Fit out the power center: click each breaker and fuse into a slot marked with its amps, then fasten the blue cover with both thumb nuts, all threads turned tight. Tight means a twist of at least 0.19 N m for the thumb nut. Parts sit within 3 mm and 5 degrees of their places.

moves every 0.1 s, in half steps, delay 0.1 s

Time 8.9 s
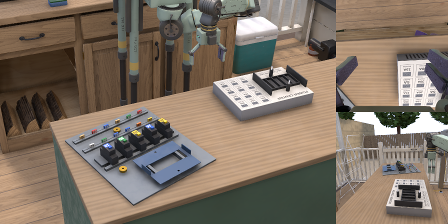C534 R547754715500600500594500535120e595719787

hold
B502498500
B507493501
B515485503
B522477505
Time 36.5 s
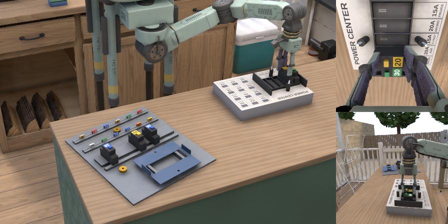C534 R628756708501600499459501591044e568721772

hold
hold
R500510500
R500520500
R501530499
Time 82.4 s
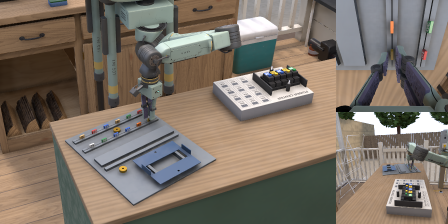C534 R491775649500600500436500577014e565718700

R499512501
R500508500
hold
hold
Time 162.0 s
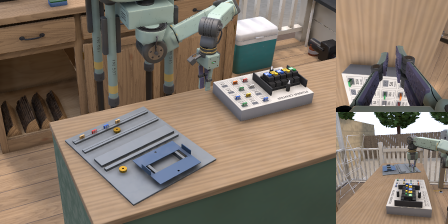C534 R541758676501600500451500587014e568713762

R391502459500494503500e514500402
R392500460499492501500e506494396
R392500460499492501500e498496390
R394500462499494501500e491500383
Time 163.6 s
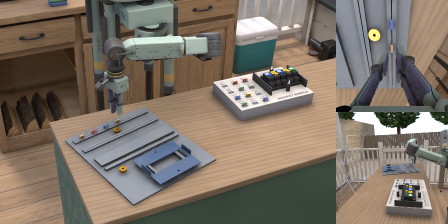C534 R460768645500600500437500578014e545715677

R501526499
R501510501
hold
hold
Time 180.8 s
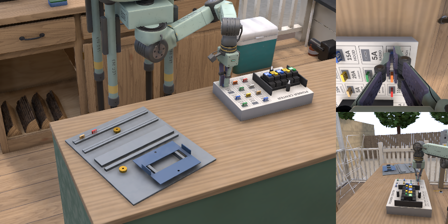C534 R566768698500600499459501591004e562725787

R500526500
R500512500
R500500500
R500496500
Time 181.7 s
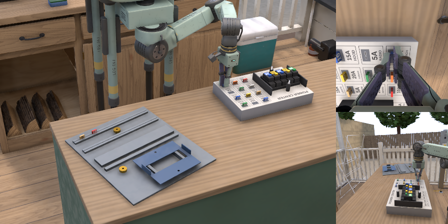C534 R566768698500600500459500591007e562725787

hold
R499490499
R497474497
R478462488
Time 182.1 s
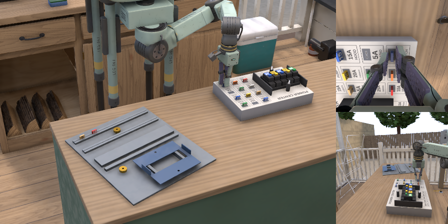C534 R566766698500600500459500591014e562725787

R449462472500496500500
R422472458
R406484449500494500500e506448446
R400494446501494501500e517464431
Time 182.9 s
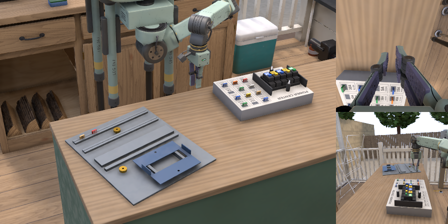C534 R533758680501600500453500588014e568713764

R396502445499494501500e516500373
R399502445499494501500e507502368
R399500445499494501500e496504363
R397500443499492501500e483508359
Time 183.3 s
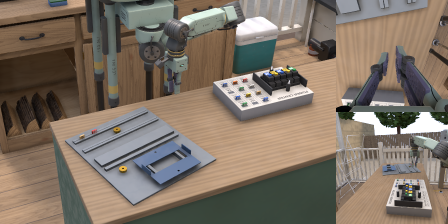C534 R512758668501600500449500586014e571711738

R399502445499492501500e471504367
R397500443499494501500e459504367
R399500445499494501500e450502377
R397500443499494501500e440508379
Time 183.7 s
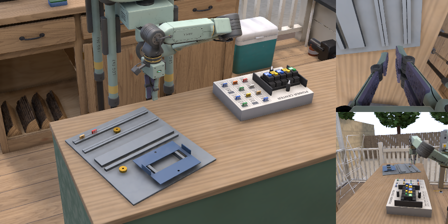C534 R490758656501600500445500584014e565712709

R399500445499494501500e432510388
R399500445499494501500e424500403
R399502445499494501500e419492417
R400502443499494501500e414512413
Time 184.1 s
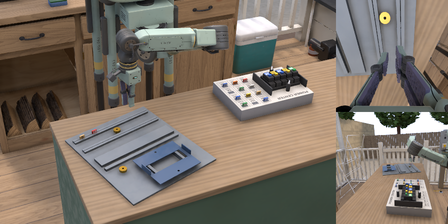C534 R469758644500600500441500581014e551712685

R400504443499494501500e410518417
R406516446499494501500e414512434
R412530451499494501500
R429544459
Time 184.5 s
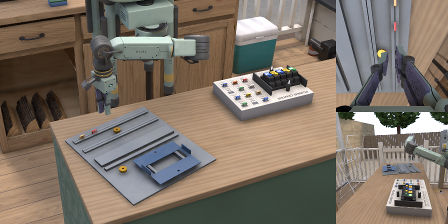C534 R449760633500600501438500578014e533714668

R455556472497498500500
R478556485
R494544495
R500526497
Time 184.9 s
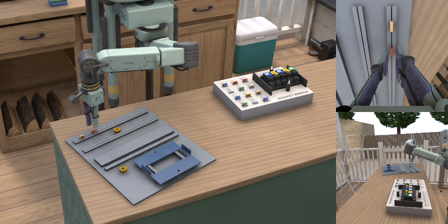C534 R440771628501600500436500577014e523717662

R503512500
hold
hold
hold
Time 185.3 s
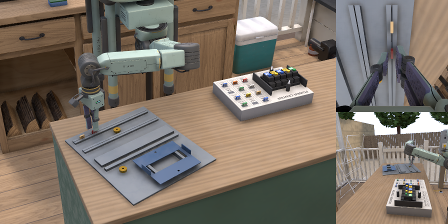C534 R440773628500600500437500577014e524719661

R501508499
R501516499
R499520499
R499518499
R500512500
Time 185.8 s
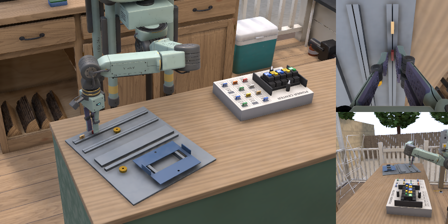C534 R440776628500600500437500577014e524720661

R501506501
hold
hold
R500500500501500501486
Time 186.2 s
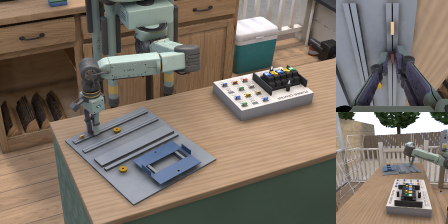C534 R440778628500600500437500577014e524721661

hold
hold
hold
hold
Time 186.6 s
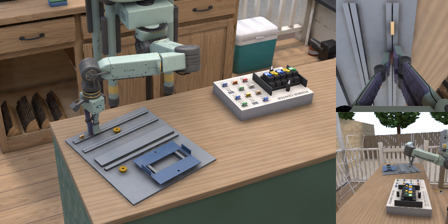C534 R440778628500600500437500577005e524721661

hold
hold
hold
R500482500
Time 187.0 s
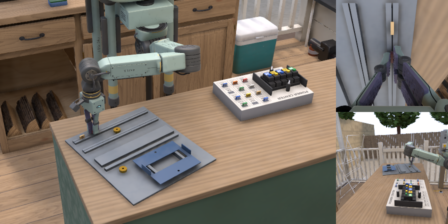C534 R440778628500600500437500577004e524721661

R503462500
R514438502
R531426507
R557428515500502500500
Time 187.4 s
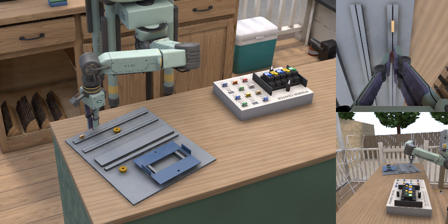C534 R441770628500600500437500577004e525718662

R582444521500504500500
R600466524501506499500
R607484525501506499500
R607496525501506499500
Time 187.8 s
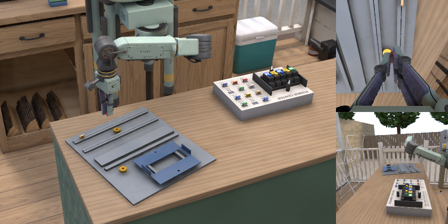C534 R457758632499600499438500579004e537714671

R609500527501506499500e579524559
R610502528501506499500
R610502528501506499500
R609502527501506499500
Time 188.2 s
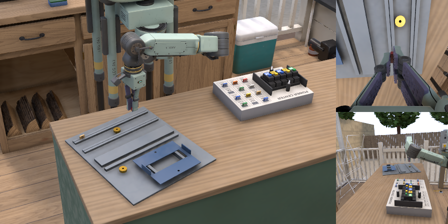C534 R479758638499600499442500581004e554718685

R611502527e560502591
R607500525501504499500e550494593
R609500527501506499500e545504590
R609500527500506500500e536500593
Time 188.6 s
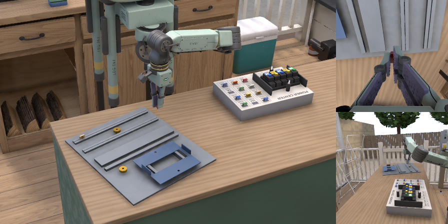C534 R502758644500600500445500583004e566720703

R610502525500506500500e531500594
R607500525501506499500e522492591
R607500525501506499500e515492587
R607500525500504497500e513502577
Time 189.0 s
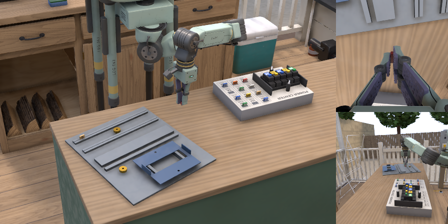C534 R524758650499600500449500586004e573721722

R610500528500504497500e509500576
R609500527500506500500e501492572
R609500527500506500500
R607500525500506497500e502510548
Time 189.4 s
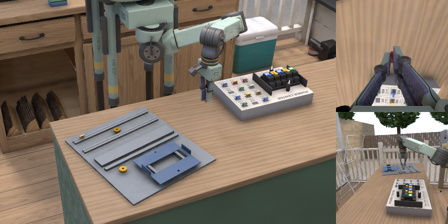C534 R547758656499600500452500588004e574720739

R607500525500506497500e495492547
R607500525501506499500e493488543
R607500525500504500500e497500533
R601506523499504499500
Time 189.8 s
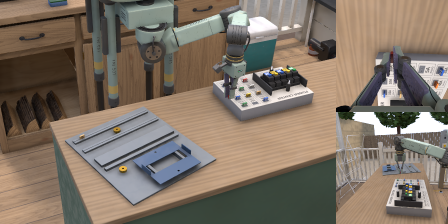C534 R570758662500600500456500590004e574720749

R596512523500504497500
R577520520501504499500
R556528513501504499500e500506508
R530530506e496494510
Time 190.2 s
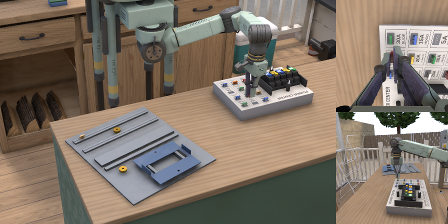C534 R589760667499600500458500591004e574723752

R509524502e495490512
R499514499e497494506
R499506499
hold
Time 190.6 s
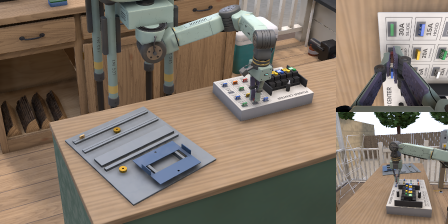C534 R593765668500600500459500591004e574722754

hold
R500502500
R500504500
R499506501499500501500
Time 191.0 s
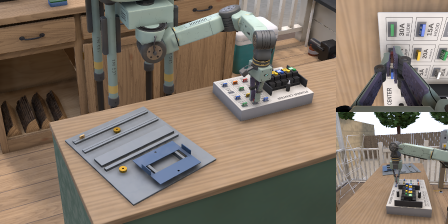C534 R593766668500600500459500591004e574722754

R499508501
R500514500
R500520500
R500530500
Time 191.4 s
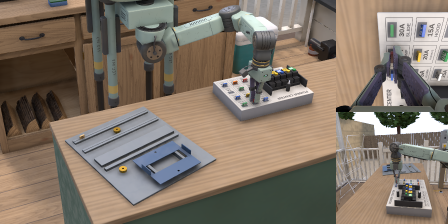C534 R593766668500600499459501591004e574723755

R500538500
R500538500
R500526500
R500512500
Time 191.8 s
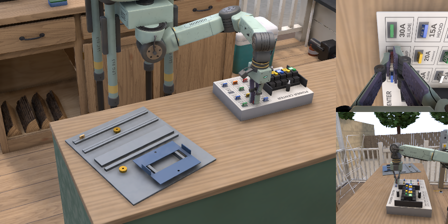C534 R593768668501600499459501591004e574724755

R500500500
R500496500
R500496500500500500500
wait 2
R500496500500500500510
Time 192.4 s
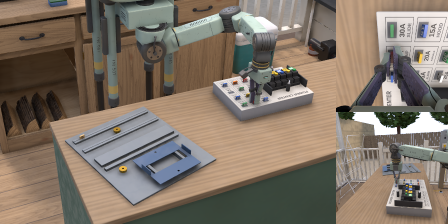C534 R593768668500600500459500591004e574724755

R500496500500500500508
hold
hold
R499490499
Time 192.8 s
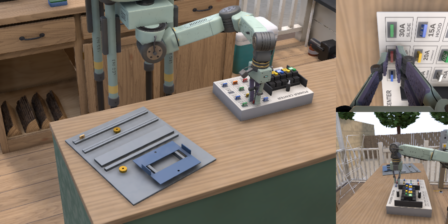C534 R593767668500600500459500591014e574723755

R496472499
R476462494
R443462485500498500500
R411470475500496500500
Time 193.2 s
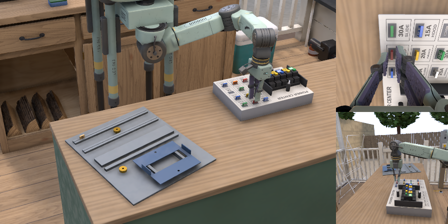C534 R591763667500600500459500591014e573721754

R394482470500494500500
R390492469500494500500
R390498469501494501500
R387500466501494501500
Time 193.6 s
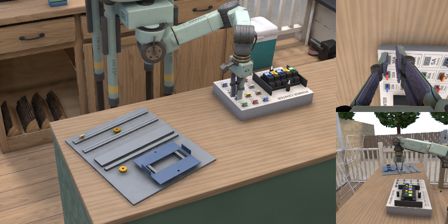C534 R571758661501600500456501590014e572716750

R387502466499494501500
R388502468499496501500e501500446
R388500471499496501500e499502434
R390500469500494503500e493494431
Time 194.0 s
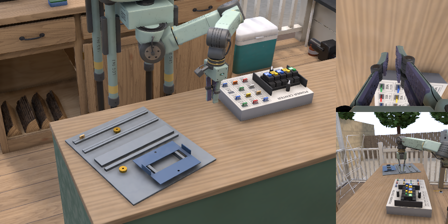C534 R547758654501600500452501588014e571712740

R385500468501494501500e494502418
R390500469500494500500e488504416
R391500468499496501500e482508410
R390500469499496501500e476508408
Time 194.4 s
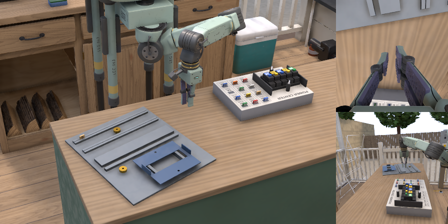C534 R524758647501600500449500586014e570712723

R385500468500494503500e467496407
R388500468500494500500e459498405
R390500469500494500500e454508403
R390502469
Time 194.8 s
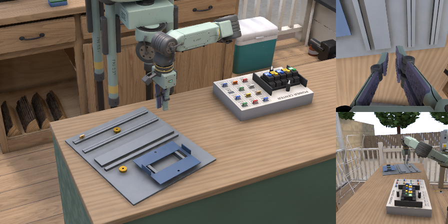C534 R500758640501600500446500584014e563712703

R388500468499496501500e436490416
R390498469499494501500e433508414
R390500469499494501500e426512415
R387502466499494501500e418502424
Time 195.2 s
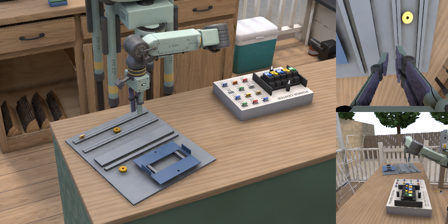C534 R477758633501600500442500582014e550712684

R388500468499494501500
R387502469
R387504466499496501500
R391514468499494501500
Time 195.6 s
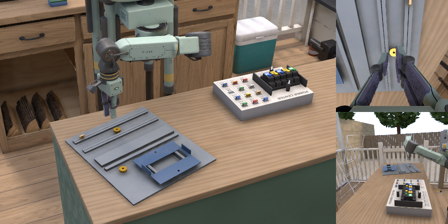C534 R454759626500600501439500580014e532712669

R404528471
R423542478497496500500
R450554484
R476554491
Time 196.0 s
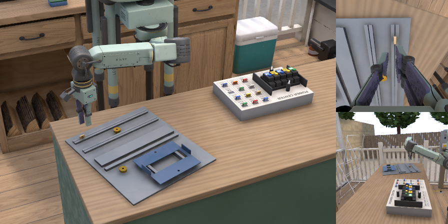C534 R433764620501600501437500577014e513713660

R494542495
R501526499
hold
hold
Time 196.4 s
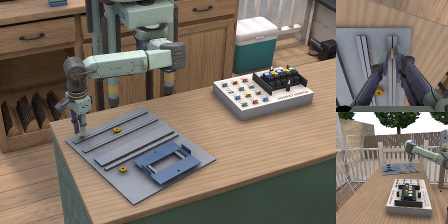C534 R430773619501600500436500577014e511717658

R500500500
R500500500
R500504500
R500512500501500501500
R500520500
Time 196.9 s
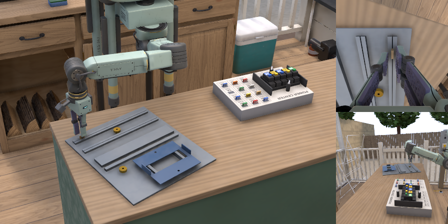C534 R430773619500600500436500577014e512717658

R500520500
R500514500
R500510500
hold
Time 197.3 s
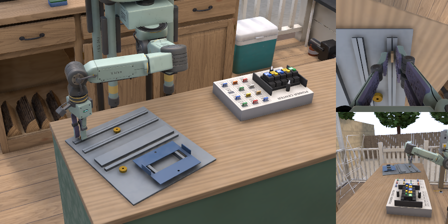C534 R430777619500600500436500577014e512719657

hold
R500500500500500500486
hold
hold
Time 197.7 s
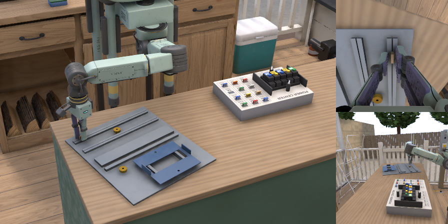C534 R430778619500600500436500577013e512719657

hold
hold
hold
hold
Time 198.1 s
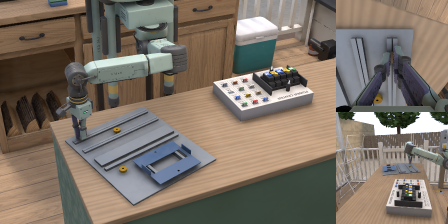C534 R430778619500600500436500577005e512719657

hold
R501480501
R504458501
R517434508
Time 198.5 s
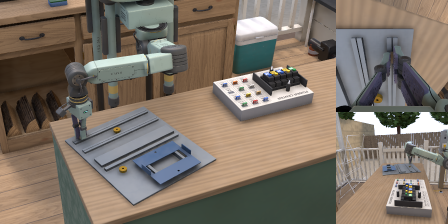C534 R430776619500600500436500577004e512719657

R535422516500502500500
R563428529500504500500e555482526
R584448539501506499500e576506527
R601472544501506499500e593516534
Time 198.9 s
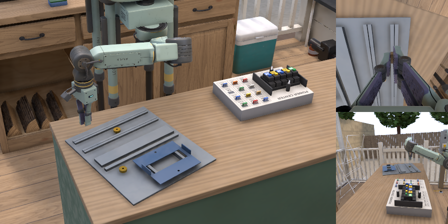C534 R437762623499600500437500578004e518713662

R605488548501506499500
R607498549501506499500
R610500549
R607500549503504500500e588504573
